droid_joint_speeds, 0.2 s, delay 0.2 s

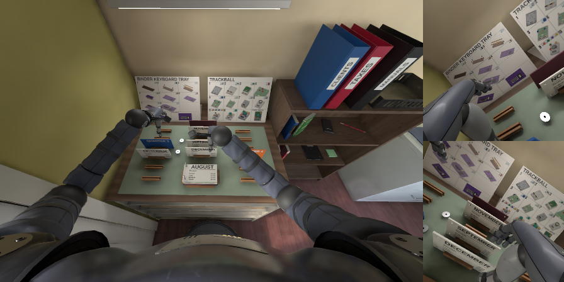R joints 28 9 -47 101 3 -83 52, 528 6 139, 1 13 -99, 100 0 1, 61, tips 15 4 125, 21 78 125, 4 82 125, -12 83 122, -27 79 109. L joints 29 37 -32 99 22 -63 34, 620 254 174, 17 0 -99, -99 1 -17, 96, tips 15 19 119, 21 -111 122, 4 -113 121, -13 -114 118, -28 -111 97. Torso joints 865. Base. Head 0 54. Camera 124 0 716, 58 0 -81, 0 -100 0

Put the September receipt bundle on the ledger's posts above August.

[-0.09, -0.01, -0.03, -0.38, -0.07, 0.44, -0.01, 0.68, 0.002, 0.027, 0.000, 0.000, -0.003, 0.000, 0.000, -0.027, 0.000, 0.000, -0.027, 0.000, 0.000, 0.006, -0.001, -0.01, 0.00, 0.00, 0.00, -0.01, 0.01, 0.00, 0.00, 0.000, 0.000, 0.000, 0.000, 0.000, 0.000, 0.000, 0.000, 0.000, 0.000, 0.000, 0.000, 0.000, 0.000, 0.000, 0.004, 0.000, 0.000, 0.00, 0.00, 0.00]
